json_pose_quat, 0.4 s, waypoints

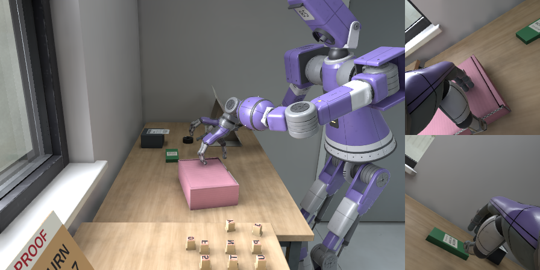R 508 -377 103, 63 -15 -76, 73 -20 65, 23, tips 16 29 123, 21 65 124, 4 68 124, -13 71 122. L 517 -104 98, -13 2 -99, -99 10 13, 70, tips 15 -4 124, 21 -89 125, 4 -89 125, -12 -90 121. Base. Camera 945 968 569, -32 -90 -31, -95 33 2
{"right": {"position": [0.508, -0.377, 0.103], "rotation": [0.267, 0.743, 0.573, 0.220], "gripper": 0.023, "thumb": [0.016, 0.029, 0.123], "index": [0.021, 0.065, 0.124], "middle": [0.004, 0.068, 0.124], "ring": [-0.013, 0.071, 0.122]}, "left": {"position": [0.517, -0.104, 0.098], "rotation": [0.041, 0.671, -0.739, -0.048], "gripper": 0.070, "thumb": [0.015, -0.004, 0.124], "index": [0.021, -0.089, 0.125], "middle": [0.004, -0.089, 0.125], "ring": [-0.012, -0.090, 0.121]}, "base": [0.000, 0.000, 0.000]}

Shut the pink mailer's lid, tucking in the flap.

{"right": {"position": [0.532, -0.456, 0.104], "rotation": [0.368, 0.779, 0.461, 0.211], "gripper": 0.032, "thumb": [0.015, 0.023, 0.124], "index": [0.021, 0.070, 0.125], "middle": [0.004, 0.070, 0.125]}, "left": {"position": [0.516, -0.104, 0.095], "rotation": [0.045, 0.671, -0.738, -0.052], "gripper": 0.069, "index": [0.021, -0.090, 0.125], "middle": [0.004, -0.085, 0.126]}}
